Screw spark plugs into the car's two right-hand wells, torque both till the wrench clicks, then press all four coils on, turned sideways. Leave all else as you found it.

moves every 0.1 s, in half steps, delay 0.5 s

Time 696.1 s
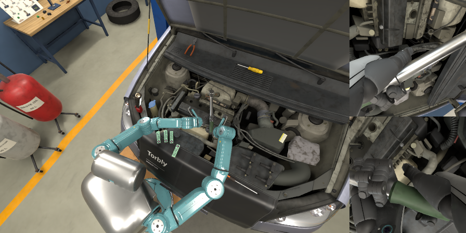C562 R537744363425537555539592493000t565596579i522544581m504534568e538721271 L563730376593471522472404493000t565404580i522464565m506464554e444738365

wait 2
R478498506497514500500 L479504503498514501500
R458500513494524500500 L457506503495530504500
R449502518493528501500 L449506502495538504500
R455500518496530501500i500498493 L453506504497542503500
R457500524496532501500 L451506508497542503500
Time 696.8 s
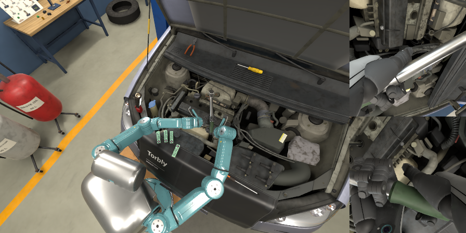C562 R537744363424536554539592493000t565595579i522544581m504534568e538721272 L563731376593472523473404493000t565404580i522465564m505464554e444738364

R453498531494534502500m502504490 L445504513498544504500
R451498535494536502500 L444504518498546504500
R451498538496536501500 L442504522498544504500
R449498542496534501500 L440506526500540506500
R450498543496534501500t496502499m503505490 L443506529500536506500
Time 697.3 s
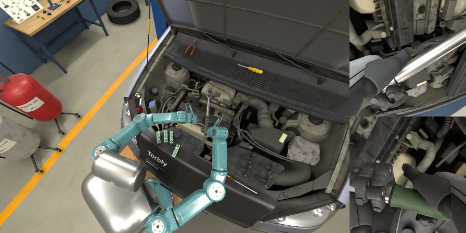C562 R530745365432537563536592484000t565595580i522544581m503534568e540722269 L556732373597475500475403503000t565404579i522465564m504463556e434739373

R458498540 L451506529500526506500
R465500536496522498500t496502499
Rt495502499 L465506530502512506500
Rt495502499
R472498535
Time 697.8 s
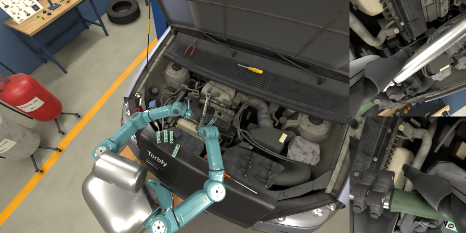C562 R522745368444537574529593476000t565595580i521543582m502533568e539722270 L547732371592475471478403513000t564403579i521464566m504461561e428741377

Rt497501499
hold
hold
R456498544494526500500 L455508540504518510500
R443498553494534502500 L446508545503526513500
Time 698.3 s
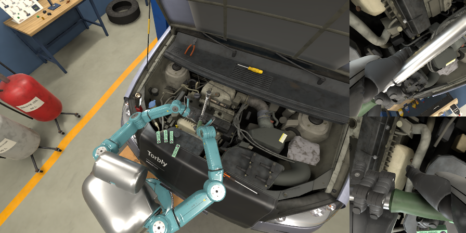C562 R521745369446536576526593475000t557599578i521543582m502533568e539722270 L545732371590474465478404515000t563402578i521464567m504461563e427742378

R437498558494536502500 L439508548502530511500
R438500560494536500500 L439508548502530509500
R439502561496536498500i501499492m504505490 L438510551504532507500
R442502561496536498500 L438510551504530507500
R451502551494530500500 L449508545
R463500540i500499492m503505490 L459508541
L464508537502512506500
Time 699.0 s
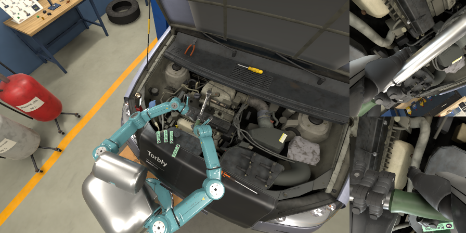C562 R517745372452534581522594473000t554600578i521543582m502533568e538721273 L541732372587476457482403516000t563402578i521464567m504461563e427741378

hold
hold
R457500545494526500500 L454510545504518510500
R447500557494534502500 L445512553505526514500
R440500565494536502500 L438512557505530512500
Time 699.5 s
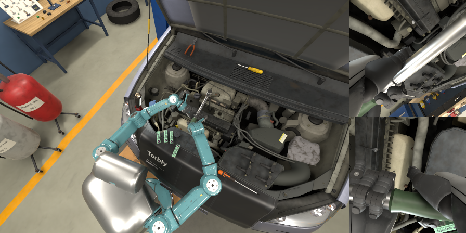C562 R512745377460533586518594472000t555600578i521543581m502533568e535720276 L536732374581477446484403517000t563402578i521464567m504461563e427739378

R442502564496538501500i501499492 L438512557505530509500
R445502564494538500500i501499492m504505490 L439512558504530507500
R445502562494536500500 L438512557504528507500
R450504552494532500500 L443512547504522507500
L449514539
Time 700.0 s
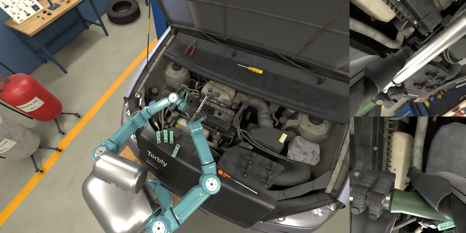C562 R510744380464532588514595471000t555600578i521542581m502533567e533720278 L535732375579480442488402518000t563402578i521464567m504461564e429737378

L450514533
hold
R456506528493520492500m503505489
Ri500499491 L448514529504512505500
hold
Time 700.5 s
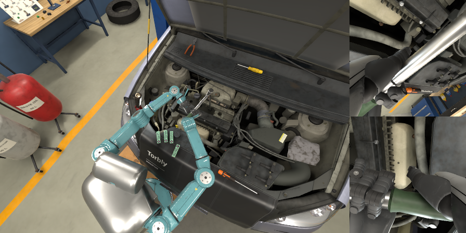C562 R506744387475531592508595470000t555600578i521542581m502532567e527719285 L530732379570482431493402519000t562402578i521464567m504461564e436726373

hold
R460506521495514491500i501499491 L457516527505502503500
R465506512495508488500 L463516522507494502500
R468508509497506487500 L466516519507492502500
R477502510499510490500 L476512521505490503500
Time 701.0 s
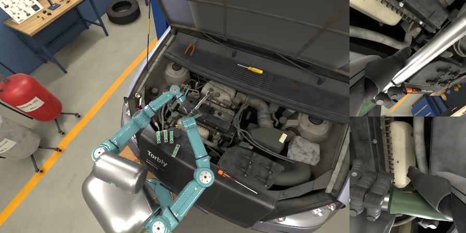C562 R506744388475531592506595470000t555600578i521541581m502532567e527719285 L530732380569481430493402519000t562402578i521464567m504461564e438725372

R483502507498508491500t503499501 L484512522504484502500
R492502497498498489500t506498502 L496510517506470498500
R502504487499490487500t508497502 L508510512506456495500
R510504481501486486500t506497501 L515508508505450490500
R516502478502482485500 L521506506505450490500
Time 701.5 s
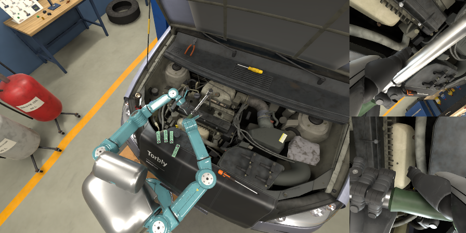C562 R506745385469531590512595471000t555600578i522542580m502532567e530720282 L531733378574481436490402517000t563403578i521465567m504461563e430734378

R527500473502478485500 L530504501505450490500
R540500467502476485500 L537502494504450489500
R551498464502472487500 L542502490502456490500
R559498461499470490500t501499501 L549502489499462493500
R568496462498468491500 L553500491499464493500
